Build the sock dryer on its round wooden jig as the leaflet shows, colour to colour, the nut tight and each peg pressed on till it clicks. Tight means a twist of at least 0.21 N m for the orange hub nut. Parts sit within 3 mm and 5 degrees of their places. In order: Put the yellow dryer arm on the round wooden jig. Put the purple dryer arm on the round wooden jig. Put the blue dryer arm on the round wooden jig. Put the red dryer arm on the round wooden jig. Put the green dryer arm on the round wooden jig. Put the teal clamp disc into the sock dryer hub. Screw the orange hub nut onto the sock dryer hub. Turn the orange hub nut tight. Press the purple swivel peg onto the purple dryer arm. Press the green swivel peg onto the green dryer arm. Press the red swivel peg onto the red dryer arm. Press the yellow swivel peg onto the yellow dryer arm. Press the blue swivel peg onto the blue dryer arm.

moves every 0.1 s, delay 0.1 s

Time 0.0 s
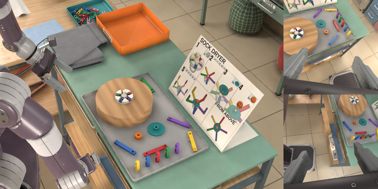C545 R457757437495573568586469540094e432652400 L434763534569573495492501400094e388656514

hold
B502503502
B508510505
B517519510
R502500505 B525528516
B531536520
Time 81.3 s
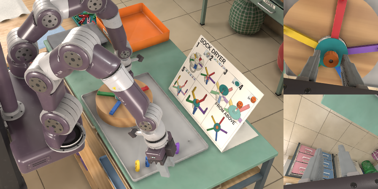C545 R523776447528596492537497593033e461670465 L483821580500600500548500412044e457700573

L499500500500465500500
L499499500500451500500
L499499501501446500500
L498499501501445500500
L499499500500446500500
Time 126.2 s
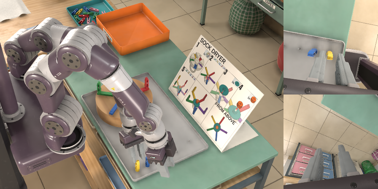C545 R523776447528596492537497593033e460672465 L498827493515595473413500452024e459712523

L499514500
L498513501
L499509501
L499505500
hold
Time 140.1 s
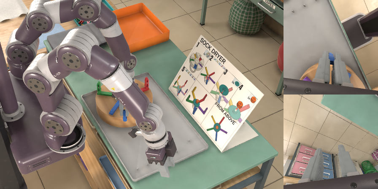C545 R523776447528596492537497593033e460672465 L483811540496596472401501517011e455695554

L471492545499519502500
L477500533499517501500
L485507521499514501500
L492506510500508501500
L497502503
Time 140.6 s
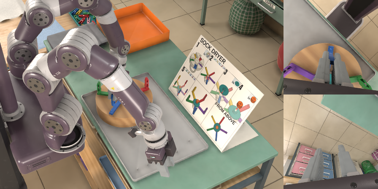C545 R523776447528596492537497593033e460672465 L472811558486595472411500545011e451693568

hold
hold
hold
hold
L497503496
L495506492500501500500
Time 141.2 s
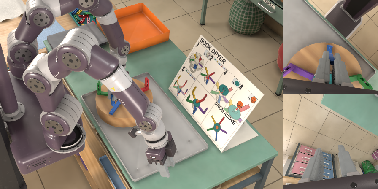C545 R523776447528596492537497593033e460672465 L472811558486595473411500546011e451694568

L495506491
L496506493
L497505496
L499504499
L499504501
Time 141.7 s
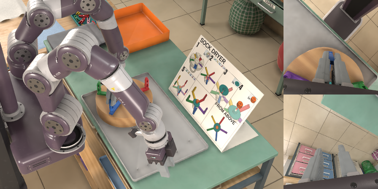C545 R523776447528596492537497593033e460672465 L470815555485595473412500547011e453696566

L499505501
L499505500
L499506500
L498507500
L498508500
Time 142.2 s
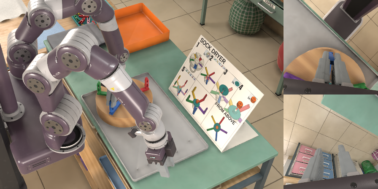C545 R523776447528596492537497593033e460672465 L470817555485595473412500547011e454698566

L498510500
L498508500
L498509499
hold
hold
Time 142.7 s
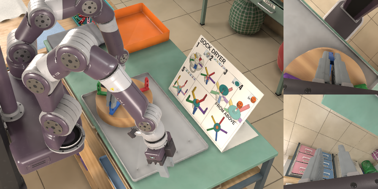C545 R523776447528596492537497593033e460672465 L470818555486595473412500547011e455699566

L497504501
L496500502
L496499502
hold
hold
